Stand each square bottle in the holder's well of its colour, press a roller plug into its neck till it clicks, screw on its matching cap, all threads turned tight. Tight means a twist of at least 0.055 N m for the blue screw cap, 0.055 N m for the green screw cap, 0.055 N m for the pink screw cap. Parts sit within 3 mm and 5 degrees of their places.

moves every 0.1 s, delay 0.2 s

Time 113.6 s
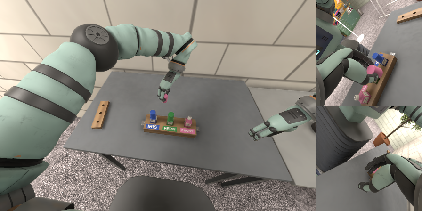C552 R582589287499600500401499489034t512516605i520562605m505563605e632529228 L509593334499600501548499588018t513476604i520444604m505445605e467531310 E508545

L539504472500460498500
L531509477500465498500
L522512483499473498500
L512508490499485498500
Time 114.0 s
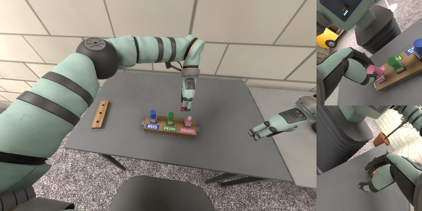C552 R582589287499600500401499489034t512516605i520562605m505563605e632529228 L527593321498600501489499599018t513476604i520444604m505445605e464538313 E508545

hold
L500500499500499499500
L499499499
Lt500484495m500508497
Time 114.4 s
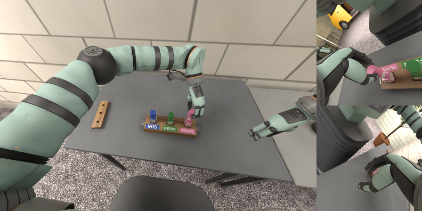C552 R582589287499600500401499489034t512516605i520562605m505563605e632529228 L534597317499600500465500593018t513476604i520444604m505445605e461542314 E508545

Lt501483494i499508498m499509496e499516500
Lt501482494e499529500
Le500531498
Le502531497
